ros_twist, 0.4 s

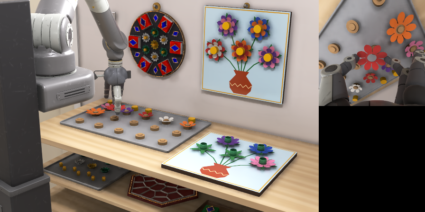R 587 323 875, 1 3 -100, 57 82 3, 71, tips 0 -48 176, 30 116 165, 0 46 178, -30 114 166. Base. Camera -680 -1134 1527, 69 65 -32, 69 -72 1

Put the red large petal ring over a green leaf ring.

twist: {linear: {x: -0.001, y: -0.209, z: 0.050}, angular: {x: 0.00, y: -0.02, z: -0.13}}
gripper: {position: 0.056}
thumb: {thumb_x: 0.000, thumb_y: 0.000, thumb_z: 0.000}
index: {index_x: 0.000, index_y: 0.010, index_z: -0.010}
middle: {middle_x: 0.000, middle_y: 0.000, middle_z: 0.000}
ring: {ring_x: 0.000, ring_y: 0.000, ring_z: 0.000}
cmd_vel: {linear: {x: 0.000, y: 0.000}, angular: {z: 0.000}}
